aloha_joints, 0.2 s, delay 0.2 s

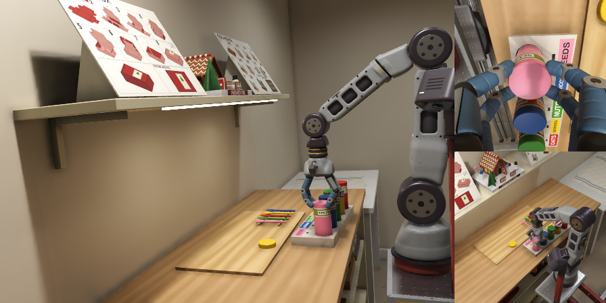R joints 3 -10 137 0 53 1, 597 -14 133, 1 0 -100, 100 -7 1, 36, tips 20 -26 145, 18 26 145, -18 27 145, -18 -28 145. Torso joints 329. Base. Camera 376 1289 467, 37 -92 -11, -93 -37 -9
[0.050, -0.181, 2.385, 0.004, 0.933, 0.015, 0.29, 0.020, -0.026, 0.145, 0.018, 0.026, 0.145, -0.018, 0.027, 0.145, -0.018, -0.028, 0.145, 0.329, 0.000, 0.000, 0.000]

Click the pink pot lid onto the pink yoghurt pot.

[0.051, -0.192, 2.372, 0.004, 0.962, 0.014, 0.17, 0.018, 0.004, 0.132, 0.018, -0.015, 0.125, -0.018, -0.015, 0.125, -0.018, 0.015, 0.125, 0.329, 0.000, 0.000, 0.000]
